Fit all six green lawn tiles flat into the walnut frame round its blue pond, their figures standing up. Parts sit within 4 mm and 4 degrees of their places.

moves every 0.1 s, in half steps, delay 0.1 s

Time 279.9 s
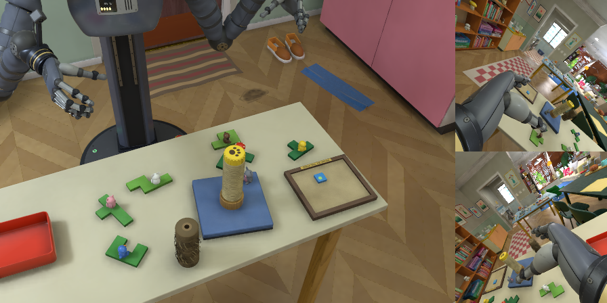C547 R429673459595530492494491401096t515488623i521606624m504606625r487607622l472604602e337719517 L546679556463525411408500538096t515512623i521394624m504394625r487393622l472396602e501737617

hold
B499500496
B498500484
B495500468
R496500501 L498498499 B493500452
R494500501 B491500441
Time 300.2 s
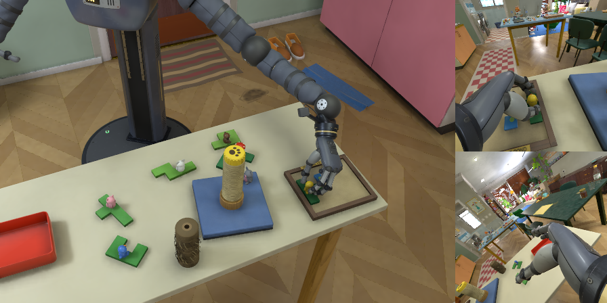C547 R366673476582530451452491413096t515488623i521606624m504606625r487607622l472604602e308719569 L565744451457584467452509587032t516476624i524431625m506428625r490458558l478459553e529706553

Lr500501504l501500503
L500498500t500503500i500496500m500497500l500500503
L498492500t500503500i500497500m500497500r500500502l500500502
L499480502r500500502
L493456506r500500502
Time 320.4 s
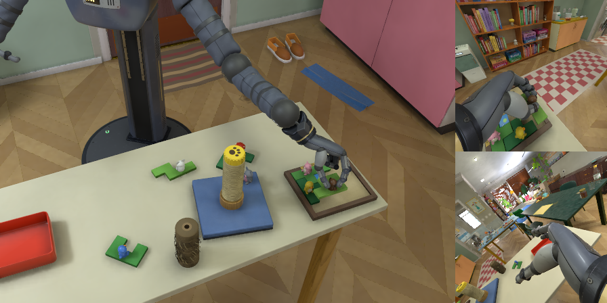C547 R366673476582531451451491413096t515488623i521606624m504606625r487607622l472604602e308719569 L577729440516582444401509486015t516469624i523441624m506437625r490457556l478458551e514711537

hold
hold
hold
L498508500504500499500
L500518498506500501500
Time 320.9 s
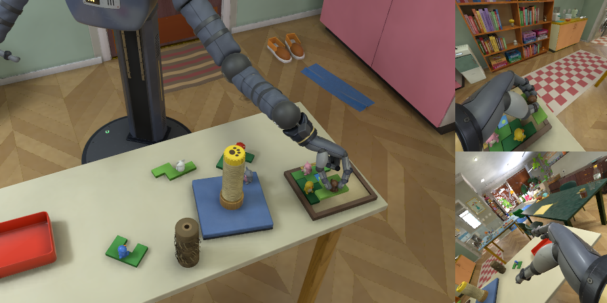C547 R366673476582530451452491413096t515488623i521606624m504606625r487607622l472604602e308719569 L577729440516581444402510486015t516469624i523441624m506437625r490457556l478458551e514711536

L500528498
L500532500
L500534500
L500530500
L498524500
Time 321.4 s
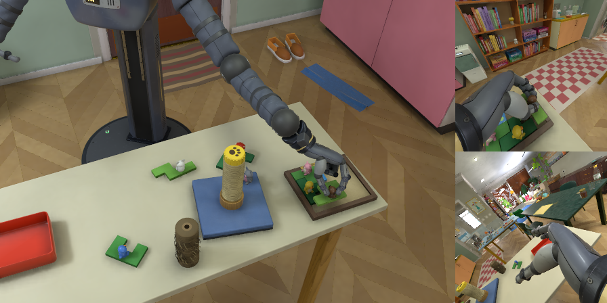C547 R366673476582530451452491413096t515488623i521606624m504606625r487607622l472604602e308719569 L578737440516583446401510486015t516469624i523441624m506437625r490457556l478458551e513712536

L498518500
L500514500
L500510500
L500508500
L498510500
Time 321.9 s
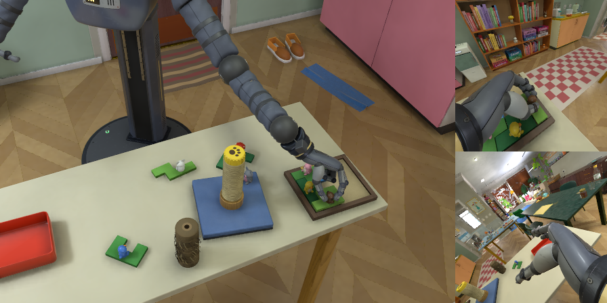C547 R366673476582530451452491413096t515488623i521606624m504606625r487607622l472604602e308719569 L577742440516583446401510486015t516469624i523441624m506437625r490457556l478458551e512713536

L498510500
L500506502
L500504502
L500502500
hold
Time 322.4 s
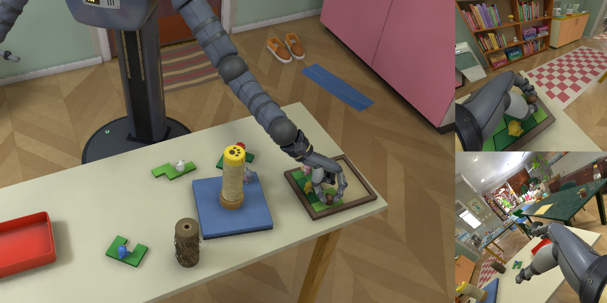C547 R366673476582530451452491413096t515488623i521606624m504606625r487607622l472604602e308719569 L577744440516583446401510486015t516469624i523441624m506437625r490457556l478458551e512713536

hold
Lt500495499i500502500m500504499
Lt500501500i500501500m500501500
Lt500502500i500498500m500499500
L500502500t500503500i500497500m500497500
Lt500503500i500496500m500496500
Lt500506500i500492500m500494500r500501502l500501501
Li500492500r500504504l501503503
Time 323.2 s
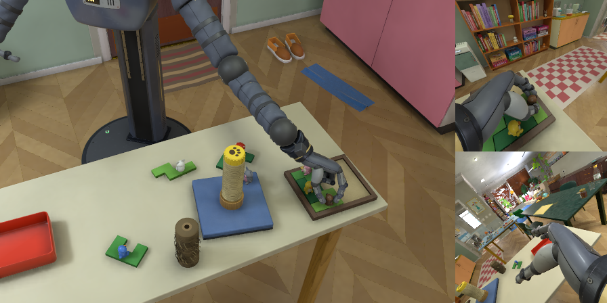C547 R366673476582530451452491413096t515488623i521606624m504606625r487607622l472604602e308719569 L577744440516583446401510486023t516473624i523437625m506433625r490457556l478458551e511713536

Lr500501505l500501504
Li500497501r500501503l500501503
Lt499501501i500498501r500500506l500500506
L498494500t499504500i500496500m500497500
L498486500r500501505
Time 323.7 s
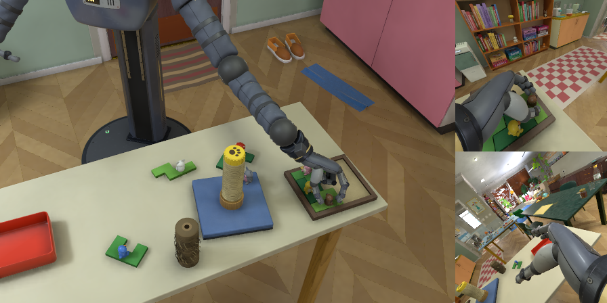C547 R366673476582530451452491413096t515488623i521606624m504606625r487607622l472604602e308719569 L577744440516583446401510486033t516477624i523429625m506429625r490459561l478460556e511713536

L495468503500502500500m500497500r500500502
L487442507t500501500
L472428519500504500500e514506523
L449426535500506500500
L429438547498510500500
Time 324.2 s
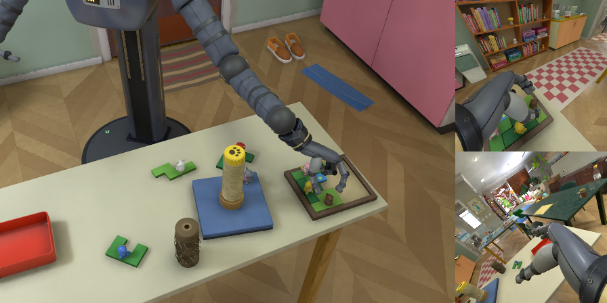C547 R366673476582530451452491413096t515488623i521606624m504606625r487607622l472604602e308719569 L572731443515583446401510488040t515481624i523426625m506426625r490460566l478460559e514715541

L416458553499512502500
L408476552500514502500
L403490550500516500500e486540555
L400500546498516500500e484538553
L397502543498516500500e480534548
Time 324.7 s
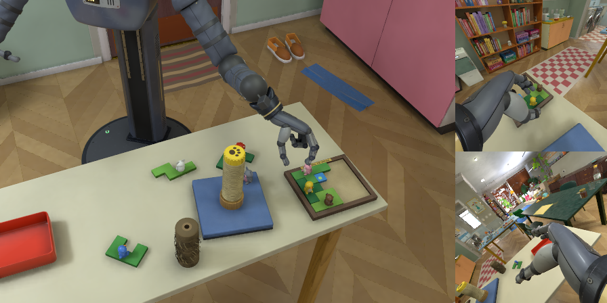C547 R366673476582530451452491413096t515488623i521606624m504606625r487607622l472604602e308719569 L551722455509582444400510499040t515481624i523426625m506426625r490460566l478460559e511724553

L396502537499516502500e476530538
L398502528499518502500e474526529
L400502521500518500500e474522520
L400502513500516500500e476516512
L404500504499516502500e476514504
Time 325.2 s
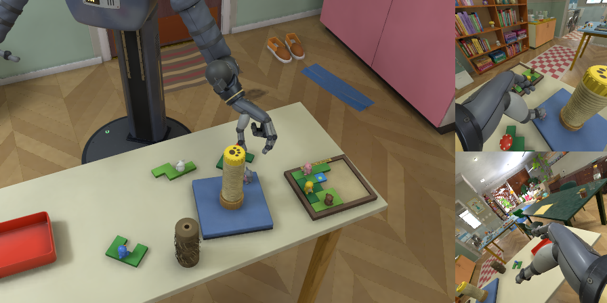C547 R366673476582530451452491413096t515488623i521606624m504606625r487607622l472604602e308719569 L520722464499581442402510515040t515481624i523426625m506426625r490460566l478460559e504733563

L407500497499518502500e474512496
L409500488498518500500e474510487
L413500479498518500500e473506480
L416500473499516502500e471504472
L418500466499516502500
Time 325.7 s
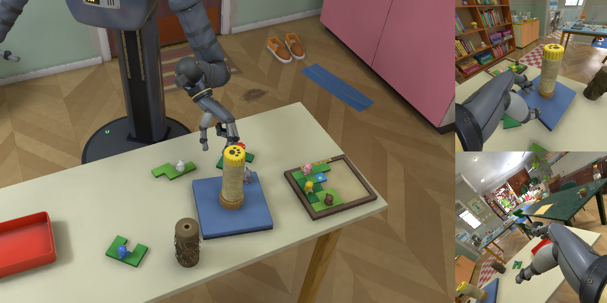C547 R366673476582530451452491413096t515488623i521606624m504606625r487607622l472604602e308719569 L495722461489580441405510530040t515481624i523426625m506426625r490460566l478460559e496735558

L420502457498518500500
L422500448498518500500
L425500442499516502500
L427500435499516502500e467486446
L431500426498518500500e470480443
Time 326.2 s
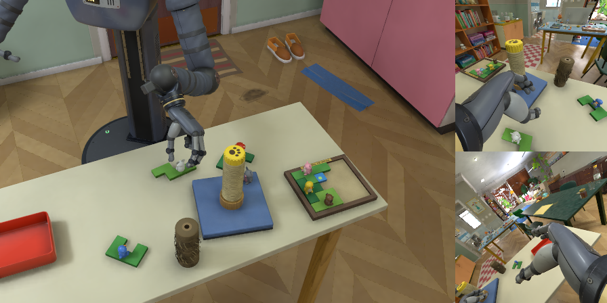C547 R366673476582530451451491413096t515488623i521606624m504606625r487607622l472604602e308719569 L475722450480579442410509543040t515481624i523426625m506426625r490460566l478460559e488734549

L433498417498518500500e465476440
L436500412499516502500e461472439
L442504409499516502500e462468441
L447514406499516502500e464466445
L453526406498514500500e465464449
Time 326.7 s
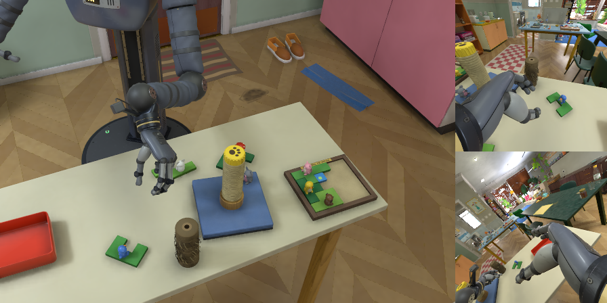C547 R366673476582530451451491413096t515488623i521606624m504606625r487607622l472604602e308719569 L457723427471579446418509557040t515481624i523426625m506426625r490460566l478460559e479727533

L456536408498512500500e464460451
L460540407497512503500
L467536421499510502500
L481526447498506500500
L491514471498502500500
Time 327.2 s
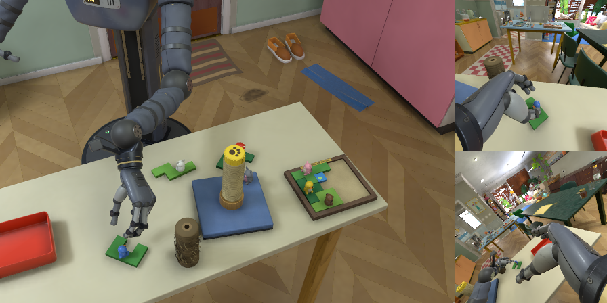C547 R366673476582530451451491413096t515488623i521606624m504606625r487607622l472604602e308719569 L445732403464578449425508566040t515481624i523426625m506426625r490460566l478460559e469715519

hold
hold
hold
hold
L502512500
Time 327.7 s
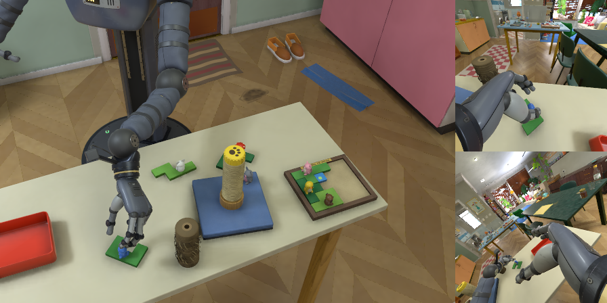C547 R366673476582530451452491413096t515488623i521606624m504606625r487607622l472604602e308719569 L444733399463577449426509567040t515481624i523426625m506426625r490460566l478460559e467713517

L504524499
L504536499
L503540497t500498500i500502500m500502500
L501540498t500495499i500501500
L502534500t500497500i500502500m500503500
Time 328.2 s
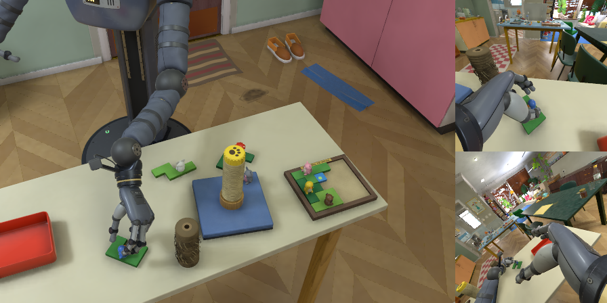C547 R366673476582530451452491413096t515488623i521606624m504606625r487607622l472604602e308719569 L444741398463578449426509567038t515480624i523427625m506426625r490460566l478460559e466714517

L502524500i500500501m500501500
L502516500t501495500i500502500m500503499r500500499l501500499
Lt500501500i500499500m500501500r499500500l501501500
Lt500496499i500503499m500503499r500500499
Lt500501500i500502500m500501500r500500501
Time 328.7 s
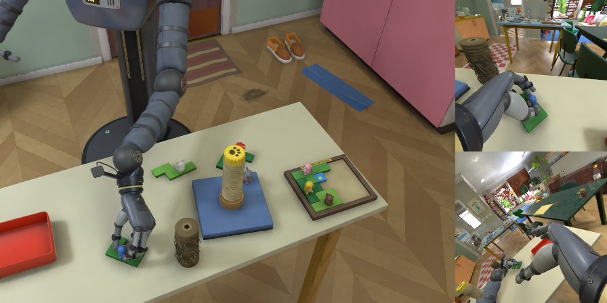C547 R366673476582530451452491413096t515488623i521606624m504606625r487607622l472604602e308719569 L445746398463577449426509567032t515476624i523428625m506430625r490460566l479461559e465714518

Lt500491500i500511500m500509500
Lt500497501i500505501m500504501
Lt500496500i500501500m500502500r500500499
Lt501493498i500501499m500503498r500500497l500500498
Lt501489497i500503499m500505498l501500497
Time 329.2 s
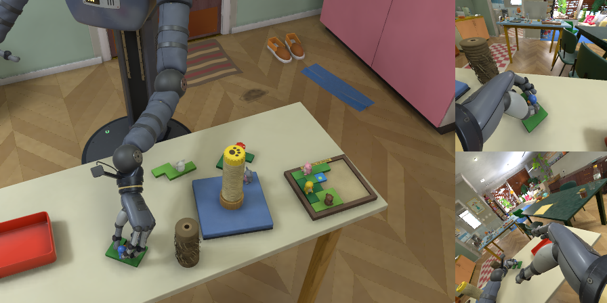C547 R366673476582530451452491413096t515488623i521606624m504606625r487607622l472604602e308719569 L445746398463577449426509567023t515472624i523434625m506434625r490460566l479461559e465714518

Li500504499r500500497
Lt500491498i499504499m500507498r500500497l501499497
Lm499508498r500500497
Lt500491497r500500497l500500498
Lt500490497m500508497r500500497l500500498
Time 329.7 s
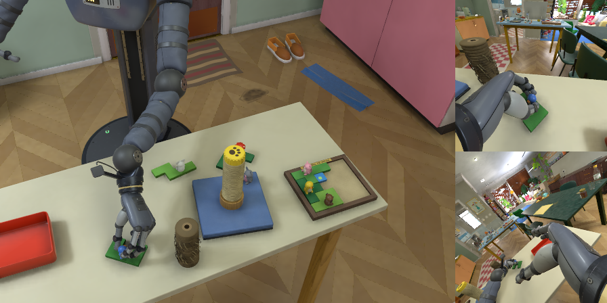C547 R366673476582530451452491413096t515488623i521606624m504606625r487607622l472604602e308719569 L445746398463577449426509567018t516469624i523438624m506435625r490460561l479460555e465714518

Ll500500498
L500496500
L500488500t499490498r500499498l500499498
L505470511
L513446530500498500500
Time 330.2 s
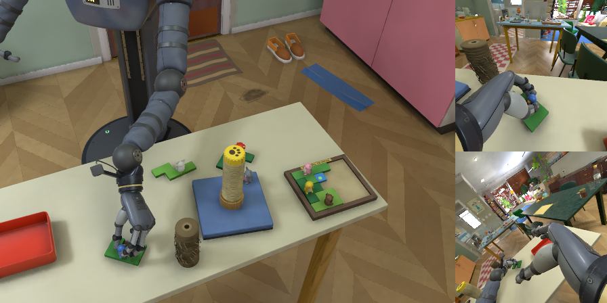C547 R366673476582530451452491413096t515488623i521606624m504606625r487607622l472604602e308719569 L445743399463577449426509566017t516469624i523438624m507435625r491459557l479460552e466715518

L524432550500496500500t499489497i500502500m499508498r499499499l500499499e539528528
L532432566500494500500
L539438577502494500500
L542438581502492500500t498490497m500508497r500498499l500499500
L543440580500492500500
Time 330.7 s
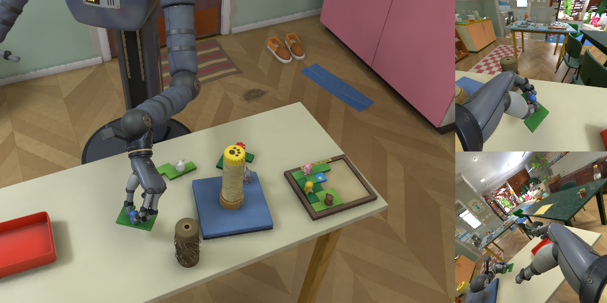C547 R366673476582530451452491413096t515488623i521606624m504606625r487607622l472604602e308719569 L454726417467578447422509562017t516469624i523439625m506435626r490458556l478458551e477723528

L548444581500492500500
L554456582500492500500e546518537
L559472585502490500500e549518544
L565488583502488500500e547520553
L570496580500488500500e547520559
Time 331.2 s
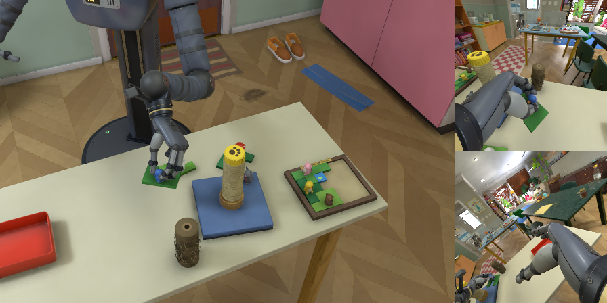C547 R366673476582530451452491413096t515488623i521606624m504606625r487607622l472604602e308719569 L467716437471578444417509556017t515469624i523439625m506435625r490457556l478458551e486728537

L574500577500490500500e548518563
L574500571500490500500e545514561
L577500564502488500500e542508558
L579502557502488500500e538504557
L580500551500488500500e536502555
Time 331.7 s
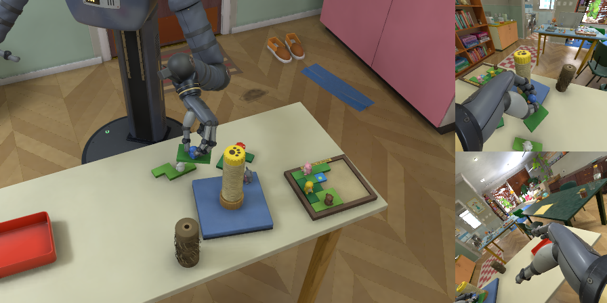C547 R366673476582530451452491413096t515488623i521606624m504606625r487607622l472604602e308719569 L490716458478578441412509546017t515469624i523439625m506435625r490457556l478458551e500732556

L581500547500488500500e533500552
L583500540500488500500e529496547
L586500533502488500500e528494541
L588500527502488500500e525492535
L589500520500488500500e521492530
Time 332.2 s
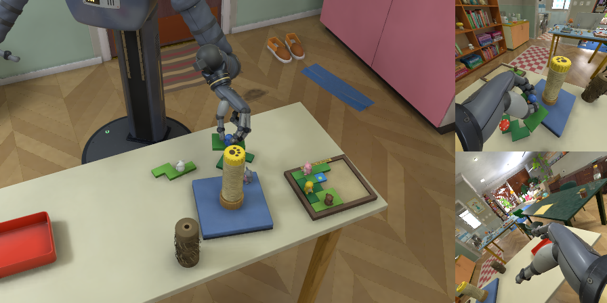C547 R366673476582530451452491413096t515488623i521606624m504606625r487607622l472604602e308719569 L513716468484578439407509536017t515469624i523439625m506435625r490457556l478458551e508731569

L591500513500488498500e522492522
L594500507500490498500e522490513
L595500502500488500500e520486506
L596502496500488500500e520484499
L598500489500488500500e522480491
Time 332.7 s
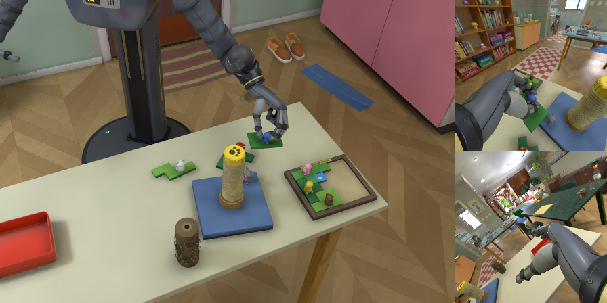C547 R366672476582530451452491413096t515488623i521606624m504606625r487607622l472604602e308719569 L536716469490578438404509527017t515469624i523439625m506435625r490457556l478458551e513729572

L601500484500488498500e525478482
L602502478500488498500e525476476
L602508472500488500500e524474470
L599520468500490500500e519474467
L593536466500490498500t497490497i501501500e515478468
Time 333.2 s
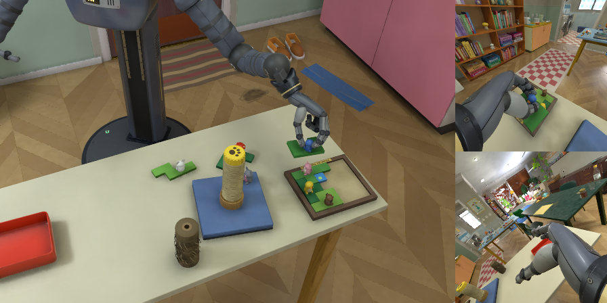C547 R366673476582530451452491413096t515488623i521606624m504606625r487607622l472604602e308719569 L564717464496578437402509517017t515469624i523439625m506435625r490457556l478458551e520723567

L586548463500490498500
L584556462500490498500
L581556460500490498500t499490497i499502499
L580552457500492498500
L567542462500494498500
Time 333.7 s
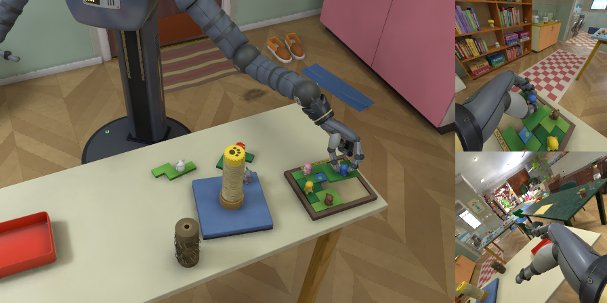C547 R366673476582530451451491413096t515488623i521606624m504606625r487607622l472604602e308719569 L591732452502578437401509509017t514469624i523439624m506435626r490457556l478458551e523714552

L545526475500494498500
L523510486
L507502494
hold
hold
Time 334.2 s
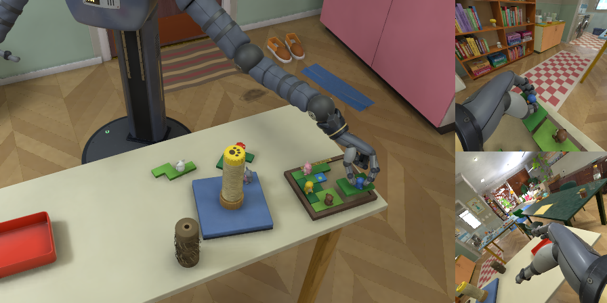C547 R366673476582530451452491413096t515488623i521606624m504606625r487607622l472604602e308719569 L597736449504578437401510506017t514469624i523439624m506435626r490457556l478458551e524709546

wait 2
L498510499505496505500
L497518497510492508500
L500520498507492504500
L500516500
L498514500
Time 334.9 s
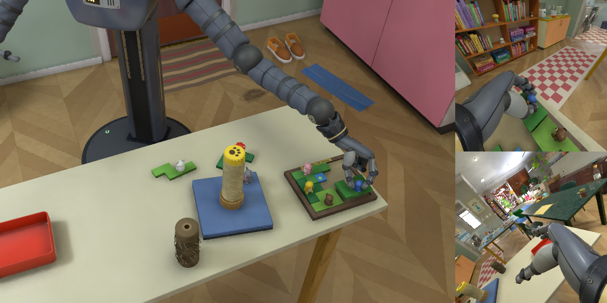C547 R366673476582530451451491413096t515488623i521606624m504606625r487607622l472604602e308719569 L597739448504581441400506502017t514469624i523439624m506435626r490457556l478458551e523707543

L500512500
L500512500t501489497i500501500m499509496
L500510500
L500508500
L500506500
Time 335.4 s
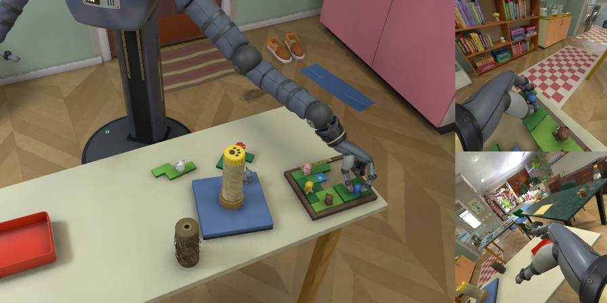C547 R366673476582530451452491413096t515488623i521606624m504606625r487607622l472604602e308719569 L597743448504581441400506502017t514469624i523439625m506435625r490457556l478458551e522708542

L500504500
L500502500
hold
hold
L500502500t500495499i500501500m500504499
Lt499500500i500499500m500501500
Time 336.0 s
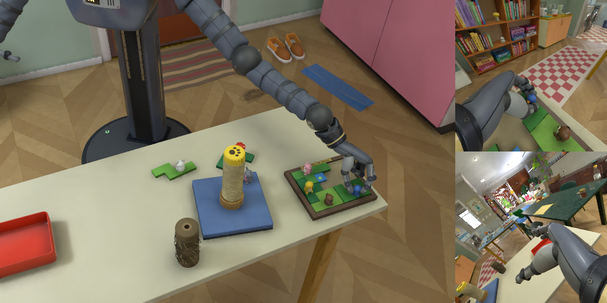C547 R366673476582530451452491413096t515488623i521606624m504606625r487607622l472604602e308719569 L597744448504581441400507502017t515469624i523439625m505435625r490457556l478458551e522708542

Lt500502500i500498500m500499500
Lt500503500i500497500m500497500
Lt500503500i500496500m500496500
Lt500506500i500493500m500494500r500501502l500501501
Lm500497500r500503503l501502505
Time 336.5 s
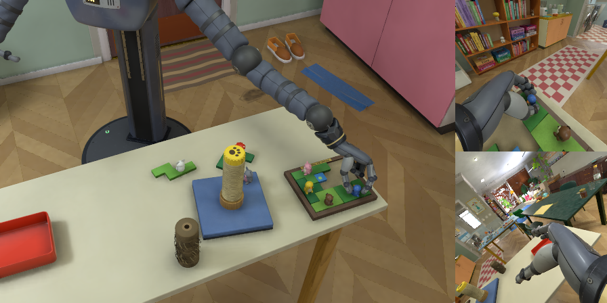C547 R366673476582530451452491413096t515488623i521606624m504606625r487607622l472604602e308719569 L597744448504581441400506502027t514474624i523434625m505430625r490457556l478458551e522708542

Li500495501r500502506l500501503
Lm501500500r500501504l501502506
hold
L498494500t501503500i500496500m501497500r500500502
L498486500r500500502l500500502
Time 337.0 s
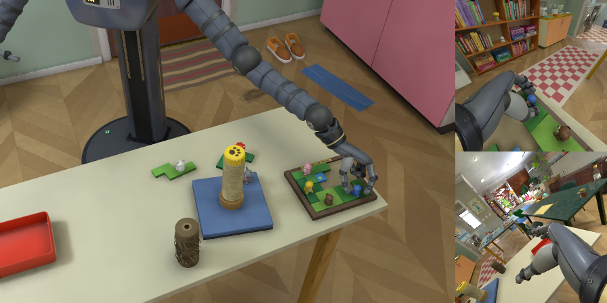C547 R366673476582530451452491413096t515488623i521606624m504606625r487607622l472604602e308719569 L597744448504581441400506502034t515478624i523429626m506428625r490459562l479461558e522708542

L496472501r500500502
L495454503r500500502
L479448509t500505500i500496500m500495500r500500502
L456458521502498501500r500500502e502524536
L432476532
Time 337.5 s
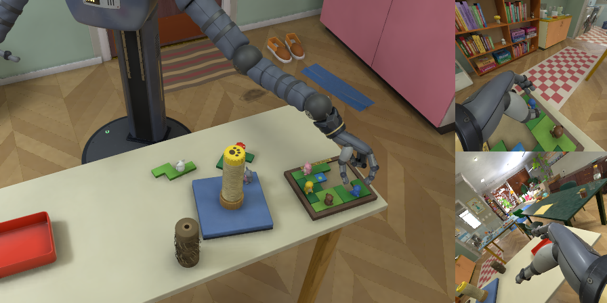C547 R366673476582530451452491413096t515488623i521606624m504606625r487607622l472604602e308719569 L594734450504581441400506501043t515482624i523424625m507424625r490460565l478461559e522709544

L417488540500496500500
L408498544502494500500
L404500545502494500500
L404502545502496500500
L406502545502496500500e467540543
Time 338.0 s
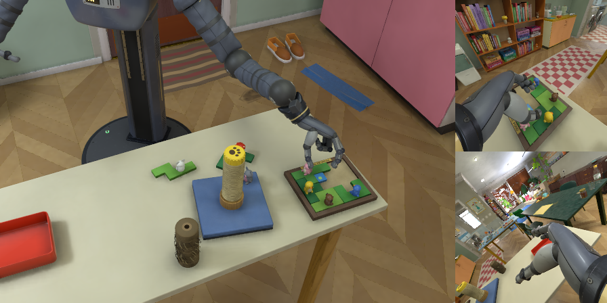C547 R366673476582530451452491413096t515488623i521606624m504606625r487607622l472604602e308719569 L570731461508581442400507497048t515484624i523422625m507421625r490460566l478461559e516723558

L406502545502496501500e468534538
L403502543502496501500e465532533
L403500543502494500500e462532530
L403500543502494500500e459528528
L404502545502496501500e459526526
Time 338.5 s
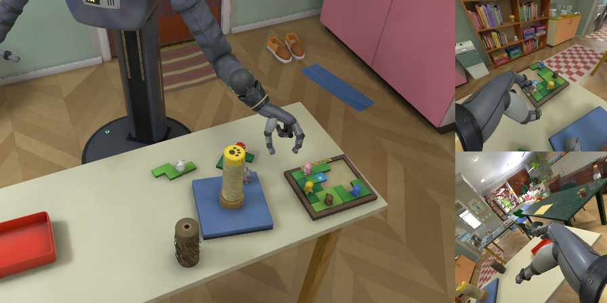C547 R366673476582530451452491413096t515488623i521606624m504606625r487607622l472604602e308719569 L545731473511582444401508492048t515484624i523422625m507421625r490460566l478461559e507732568

L406502545502496501500e460524524
L407504542502496500500e462520521
L413504539502496500500e461518519
L431506531502496501500e468514514
L457506518
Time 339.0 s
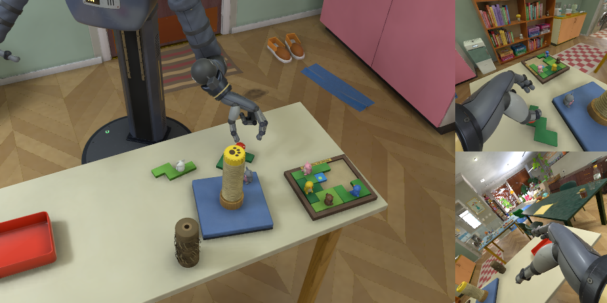C547 R366673476582530451452491413096t515488623i521606624m504606625r487607622l472604602e308719569 L519732486513583446401508487048t515485624i523422625m507421625r490460566l478461559e494739576

L479504507
L492502502500500500500
hold
hold
L500510500
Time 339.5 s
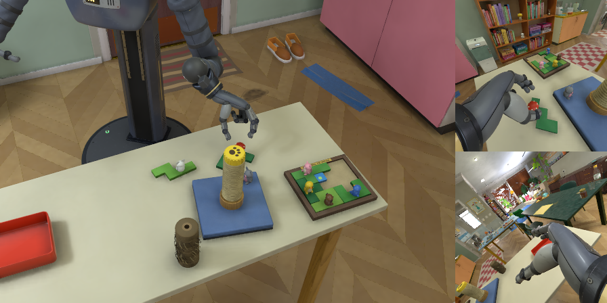C547 R366673476582530451452491413096t515488623i521606624m504606625r487607622l472604602e308719569 L516733487514583446401508487048t515485624i523422625m507421625r490460566l478461559e493740576

L502522500
L502534500
L502540501t500498500
L502538501t500494500i500502500m500503500
L502532500t500496500i500503500m500504500e502498518
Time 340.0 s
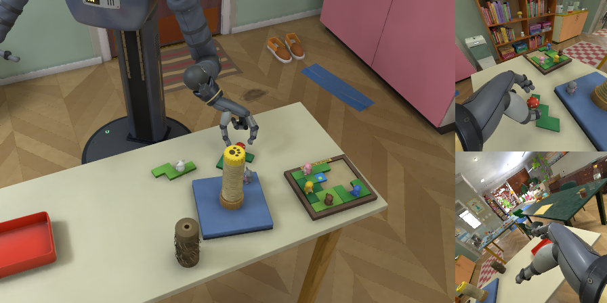C547 R366673476582530451452491413096t515488623i521606624m504606625r487607622l472604602e308719569 L517740487513583446401508487047t515484624i523422625m507421625r490460566l478461559e491741580

L502524500t500497500i500502500m500502500e503498514
L502516501t500493499i500504499m500504499r500500498l501500499
Lt500499500i500501500m500501500r500501500l501500500
Lt500495499i500503499m500504499r500500499l500500499
Lt500501500i500500501m500501500r500500501l500500501
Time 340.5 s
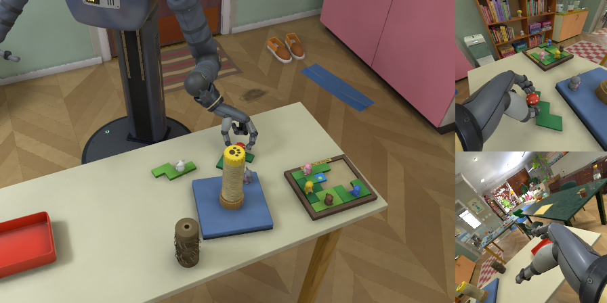C547 R366673476582530451452491413096t515488623i521606624m504606625r487607622l472604602e308719569 L517745487513583446401508487034t515476624i523427625m507428625r490460565l479461559e491740583

Lt500496500i500502500m500502500r500500499l500500499
Lt500498501i500506501m500506501r500500501l500500501
Li500511500m500510501
Lt500497500i500505500m500505500
Lt500498499m500501499
Lt500492498i500502499m500501498r500500499l500500499
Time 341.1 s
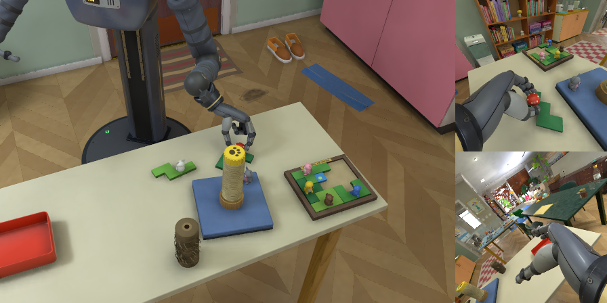C547 R366673476582530451452491413096t515488623i521606624m504606625r487607622l472604602e308719569 L517745487513583446401508487028t515476625i524433626m507433626r490460566l478461560e491740583

Lt501487497i500505498m499504498r500500497l501500497
Lt501486497i499506498m499506498
Lr500500497l501499497
Li499507498r500500497l501500498
Lr500500497l500500498
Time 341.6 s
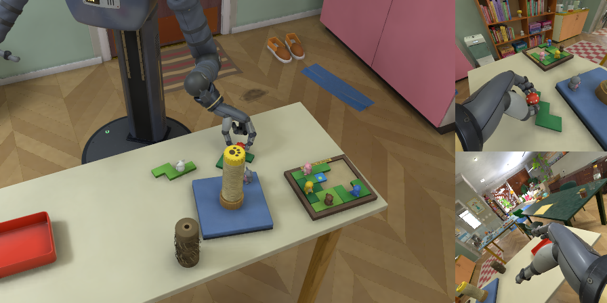C547 R366673476582530451452491413096t515488623i521606624m504606625r487607622l472604602e308719569 L517745487513583446401508487025t515473624i524432625m506433625r490460562l479460556e491740583

Lr500500497l500500498
hold
L500492500i499507499r500499497l500499498
L500484500
L502476500500506500500
L504474499500512500500t502488497r499499498l500499498
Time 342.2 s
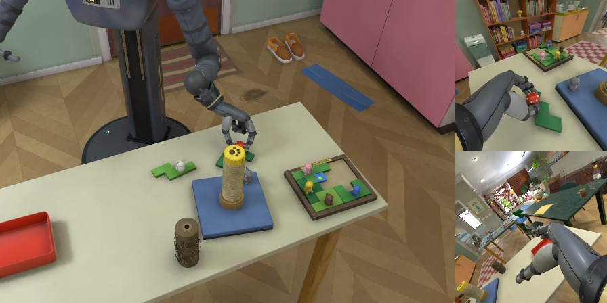C547 R366673476582530451452491413096t515488623i521606624m504606625r487607622l472604602e308719569 L517743487513583446401508487025t515473624i524432626m506433625r491459558l479460553e491740583

L509484502500522500500
L513494503500530500500
L515498503500536500500r500498499e548478548
L517498502498538500500e553472551
L517498502498538500500e549468550
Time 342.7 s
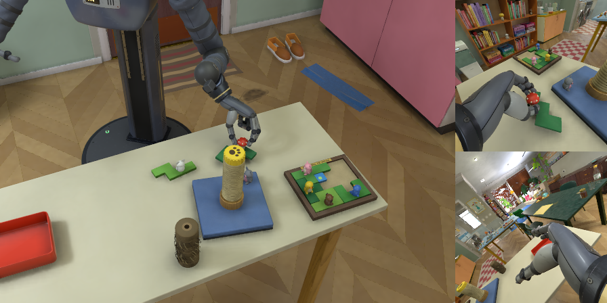C547 R366673476582530451452491413096t515488623i521606624m504606625r487607622l472604602e308719569 L520740487499583445401508513025t515473624i524432626m506433625r490458556l478459551e502735592

L515498503500538500500e546464547
L515500503500538500500e547460542
L517500502498538500500e548458540
L516500500498538500500e549454536
L515500501500538500500e552448529
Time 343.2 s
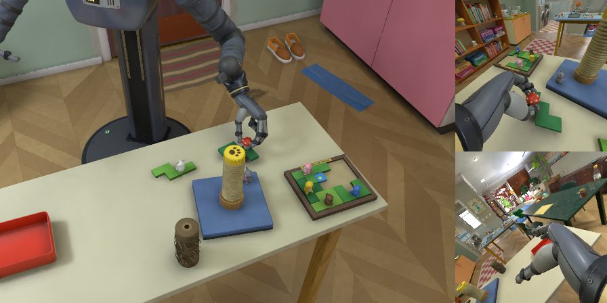C547 R366673476582530451452491413096t515488623i521606624m504606625r487607622l472604602e308719569 L523740488481583447411508544025t515473624i524432626m506433625r490457556l478459551e513727601

L515500501500536500500e553442525
L515500501498536500500
L515500501498538500500
L516500500500538500500
L516498498500538502500
